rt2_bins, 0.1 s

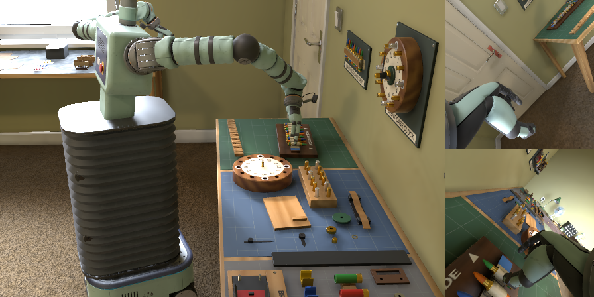R 516 -425 59, -5 -10 -99, -48 -87 12, 30, tips 13 10 104, 12 69 105, 6 37 62. L 301 420 202, 0 1 -100, -94 34 0, 26, tips 13 -12 104, 13 -66 105, 5 -36 62. Base. Camera -285 -1783 753, 33 84 -42, 93 -37 -1

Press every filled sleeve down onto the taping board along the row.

0 127 127 125 128 128 128 158 128 128 128 128 128 128 128 128 128 128 128 128 128 128 128 170 128 128 128 128 128 128 128 128 128 128 128 128
